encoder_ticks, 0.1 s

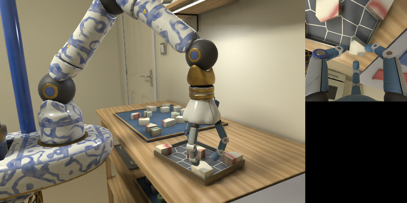R joints 24 33 -30 102 20 50 27, 376 -342 63, 0 -1 -100, -1 -100 1, 48, tips 0 -32 146, 28 16 147, -28 16 147. Torso joints 528. Base. Camera 61 -760 310, 40 90 -19, 91 -41 -4
2324,2423,1708,3207,2275,2621,2359,48,0,-32,146,28,16,147,-28,16,147,528,0,0,2048

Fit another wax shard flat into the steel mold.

2278,2392,1714,3254,2260,2600,2370,51,0,-34,146,29,17,147,-29,17,147,528,0,0,2048
